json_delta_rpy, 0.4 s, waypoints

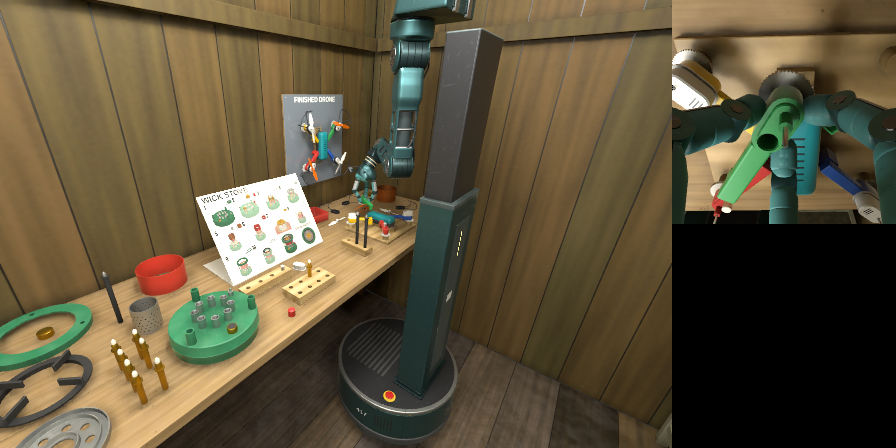R 303 -122 905, 0 1 -100, -52 -86 -1, 26, tips 0 -22 152, 18 11 152, -18 10 152. Base. Camera -443 964 1352, 59 -70 -40, -76 -65 1

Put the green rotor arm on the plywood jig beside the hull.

{"arm": {"position": {"x": 0.4, "y": -93.8, "z": -16.8}, "rotation": {"roll": -0.3, "pitch": 0.1, "yaw": -12.2}, "grip": 0.08, "thumb": {"thumb_x": 0.0, "thumb_y": 7.3, "thumb_z": -3.7}, "index": {"index_x": -8.0, "index_y": -6.0, "index_z": -3.5}, "middle": {"middle_x": 8.0, "middle_y": -7.0, "middle_z": -4.0}}, "base": {"forward": -0.2, "left": 0.0, "turn_left": 0.0}}
